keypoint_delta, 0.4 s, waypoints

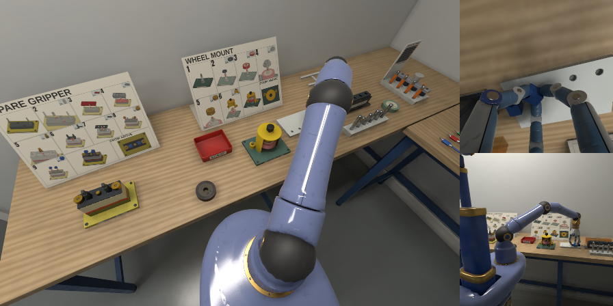R 362 638 643, 0 100 0, -94 0 33, 19, tips 0 -18 146, 14 8 146, -16 9 147. Base. Head -14 54. Camera 666, 0 81 59, 100 0 0

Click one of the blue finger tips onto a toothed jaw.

R473445494486501504513501495t500508497i489494495m512494494 B500500500
